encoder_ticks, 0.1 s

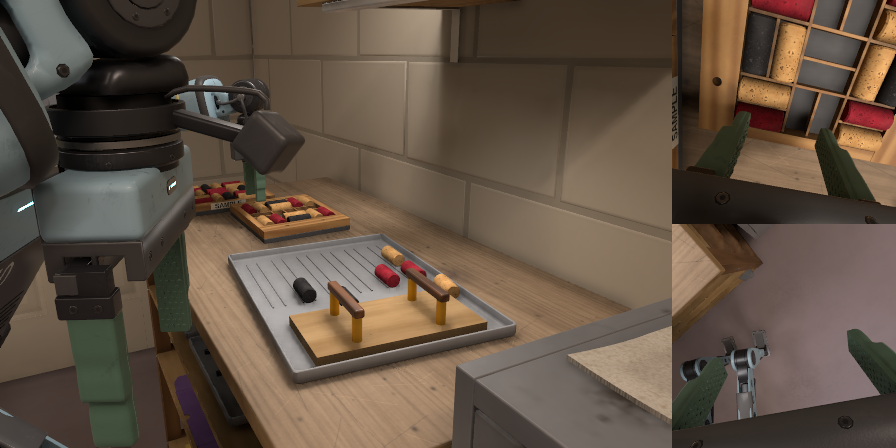R joints 145 73 -80 119 -70 112 -130, 402 -364 192, 0 0 -100, 0 -100 0, 110. L joints 140 100 -94 114 -88 100 -140, 359 537 71, 0 0 -100, 42 -91 0, 60. Torso joints 275. Base. Camera 510 -666 369, 2 95 -30, 100 -3 -2
3694,2882,1137,3404,1250,3320,572,110,3636,3184,980,3349,1047,3191,451,60,275,0,0,2048

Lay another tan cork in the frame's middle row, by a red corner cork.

3694,2882,1137,3404,1250,3319,572,110,3624,3097,990,3340,1067,3182,525,60,275,0,0,2048
